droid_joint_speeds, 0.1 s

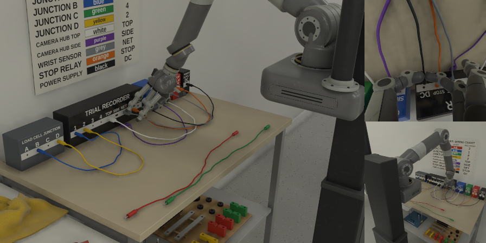R joints 13 59 5 97 -109 -12 19, 708 -46 50, 38 16 -91, 2 98 18, 0, tips 0 -14 158, 30 95 176, 0 9 161, -30 95 176. Torso joints 946. Base. Camera -388 1323 761, 52 -76 -40, -82 -58 3

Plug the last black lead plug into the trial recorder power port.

[-0.11, 0.01, -0.12, -0.05, -0.03, -0.11, 0.17, 1.00, 0.000, 0.000, 0.000, 0.000, 0.000, 0.000, 0.000, 0.000, 0.000, 0.000, 0.000, 0.000, 0.000, 0.000, 0.000, 0.00]
